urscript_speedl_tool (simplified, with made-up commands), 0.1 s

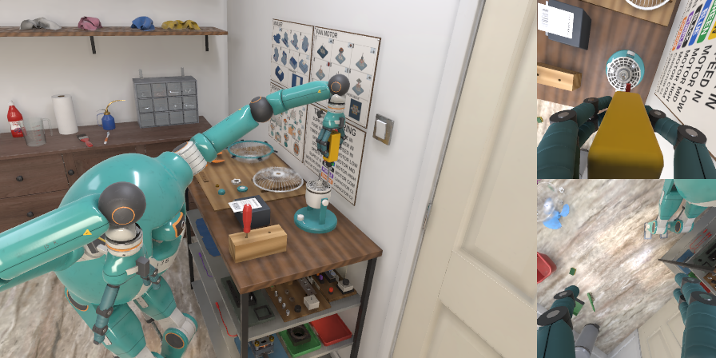R -251 546 536, -11 99 4, 36 0 93, 126, tips 0 -75 146, 12 74 147, -12 74 147. L 241 502 1260, -1 100 0, 82 1 57, 36, tips 0 26 145, 12 -26 146, -12 -27 147. Base. Camera 821, 1 44 90, 100 -3 0

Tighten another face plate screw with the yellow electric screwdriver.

right: speedl(in_tool([0.000, 0.000, 0.000, 0.00, 0.00, 0.00]), a=5)
right: rq_move(0)
right: set_thumb([0.000, 0.000, 0.000])
right: set_index([0.000, 0.000, 0.000])
right: set_middle([0.000, 0.000, 0.000])
left: speedl(in_tool([0.094, 0.093, -0.035, 0.02, 0.04, 0.22]), a=5)
left: rq_move(213)
left: set_thumb([0.000, 0.000, 0.000])
left: set_index([0.000, 0.000, 0.000])
left: set_middle([0.000, 0.000, 0.000])
set_base([0.000, 0.000, 0.00])
